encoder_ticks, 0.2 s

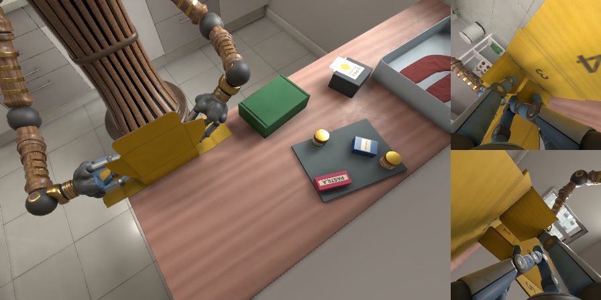R joints 46 35 -50 75 108 -87 -83, 721 -140 852, 3 99 -14, -2 14 99, 0, tips 0 29 160, 30 6 189, -1 37 190, -30 3 187. L joints 42 45 -58 85 84 -88 -63, 730 105 827, -2 -75 -66, 1 66 -75, 0, tips 0 -27 160, 32 -3 189, -1 -37 190, -30 1 189. Torso joints 239. Base. Camera 1218 5 1575, -42 19 -89, 54 84 -8
2572,2448,1478,2903,3278,1061,1109,0,0,29,160,30,6,189,-1,37,190,-30,3,187,2524,2557,1389,3017,3007,1045,1330,0,0,-27,160,32,-3,189,-1,-37,190,-30,1,189,239,0,0,2048

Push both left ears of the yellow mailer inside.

2562,2451,1476,2880,3279,1058,1109,0,0,30,159,31,-6,189,-1,34,189,-43,-24,188,2496,2535,1390,3011,3013,1084,1329,0,0,-29,159,31,-5,189,-1,-34,190,-33,-4,190,239,0,0,2047
